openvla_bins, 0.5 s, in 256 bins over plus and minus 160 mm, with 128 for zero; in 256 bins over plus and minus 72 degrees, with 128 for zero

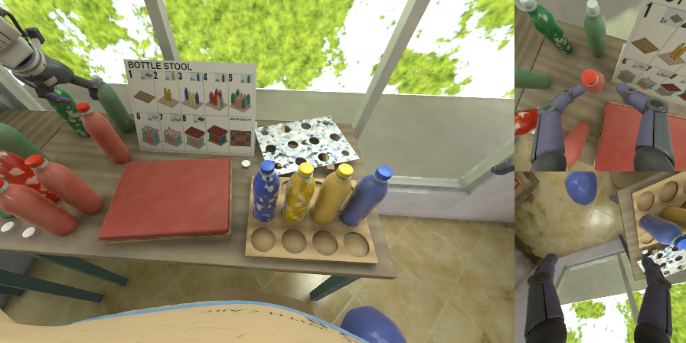R 448 21 312, 7 49 87, -90 -35 27, 126, tips 0 -74 146, 0 74 147. L -455 -188 549, -17 11 98, 96 -22 19, 47, tips 0 32 146, 0 -31 146. Base. Head 9 53. Camera 1389, 0 -60 -80

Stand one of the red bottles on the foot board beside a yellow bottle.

128 128 128 128 128 128 255 128 128 128 128 128 128 110 122 132 131 125 122 96 128 128 128 128 128 128 128 128 128 128 128
